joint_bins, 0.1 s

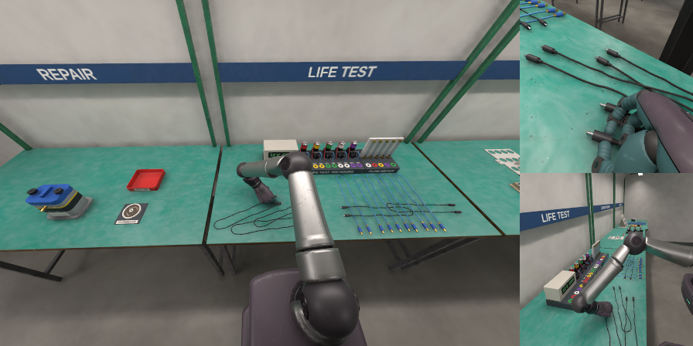R joints -4 78 33 63 -54 95 -149, 548 60 -6, 21 -43 -88, -90 -43 0, 0, tips 20 36 105, 20 58 106, 6 43 66, -10 40 59, -21 40 54. Torso joints 700. Base. Camera 22 153 785, 67 -2 -74, -3 -100 0

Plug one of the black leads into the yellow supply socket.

129 123 129 131 129 130 128 1 128 128 128 128 128 128 128 128 128 128 128 128 128 128 128 128 128 128 128
